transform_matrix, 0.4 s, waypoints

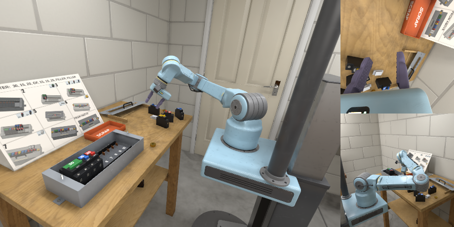R 502 72 1075, 44 31 -84, 68 50 54, 50. Camera 104 747 1325, 35 -86 -37, -91 -40 6
matrix: -0.587 0.680 0.440 0.502 0.810 0.497 0.312 0.072 -0.007 0.540 -0.842 1.075; gripper: 0.050

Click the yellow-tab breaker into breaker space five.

matrix: -0.293 0.910 0.294 0.495 0.873 0.129 0.471 0.017 0.391 0.394 -0.832 1.045
